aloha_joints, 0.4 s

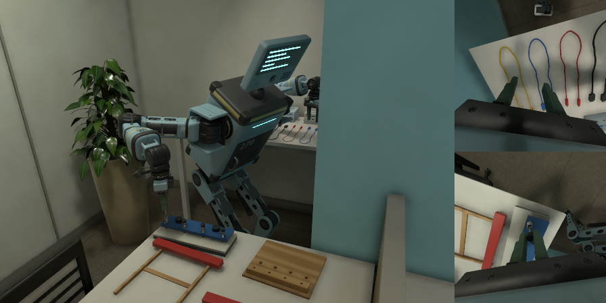R joints 112 137 -85 130 -85 84 120, 154 -569 872, 0 0 -100, -79 62 0, 14. L joints 125 145 -74 139 -79 104 -102, 114 522 931, -1 1 -100, -99 13 1, 50. Torso joints 336. Base. Camera 1137 -1180 1547, -66 64 -38, 71 70 -5
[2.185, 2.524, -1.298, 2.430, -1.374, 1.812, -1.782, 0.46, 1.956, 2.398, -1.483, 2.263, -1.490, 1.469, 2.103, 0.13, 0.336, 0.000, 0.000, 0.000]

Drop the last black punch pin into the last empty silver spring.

[2.185, 2.524, -1.298, 2.430, -1.373, 1.812, -1.782, 0.46, 1.953, 2.394, -1.514, 2.261, -1.510, 1.443, 2.104, 0.06, 0.336, 0.000, 0.000, 0.000]
